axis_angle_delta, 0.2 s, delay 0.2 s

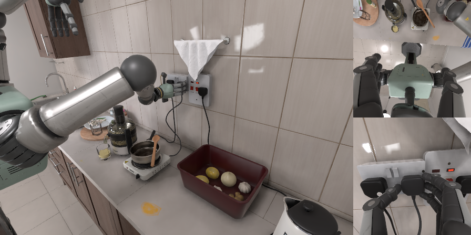R 789 -143 443, 100 -1 0, -1 -100 1, 47, tips 0 -32 144, 23 30 147, 0 33 147, -23 22 147. L 337 6 733, 0 0 -100, 0 -100 0, 126, tips 0 76 145, 23 -74 147, 0 -74 147, -23 -74 147. Camera 52 -816 698, 66 63 -41, 68 -73 -5

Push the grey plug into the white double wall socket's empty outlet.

right position: -4.5 0.0 0.0; rotation: 0.55 -0.39 0.74 0.1; gripper: 7.4; thumb: 0.0 -1.6 0.1; index: 0.0 1.4 0.0; middle: 0.0 1.3 0.0; ring: 0.0 2.2 0.0
left position: 0.0 0.0 0.0; rotation: 0.07 0.90 0.43 0.1
